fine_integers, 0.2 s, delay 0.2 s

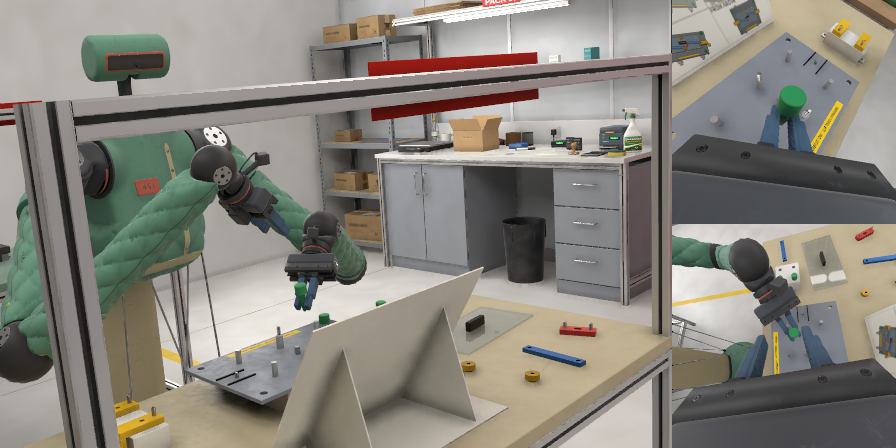R 672 -149 330, 3 71 -70, 100 -7 -3, 48. L 682 -89 149, 24 -73 -64, -95 -31 -1, 12. Base. Camera 1702 -1301 616, -59 78 -18, 80 59 -8
67167,-14857,32978,-18248,-16847,-7327,4839,68154,-8902,14929,19988,-14539,9412,1245,0,0,0

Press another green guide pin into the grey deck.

68210,-10997,24761,-16030,-18821,-6494,4839,68152,-8984,14873,19999,-14529,9396,45,-3,-1,1
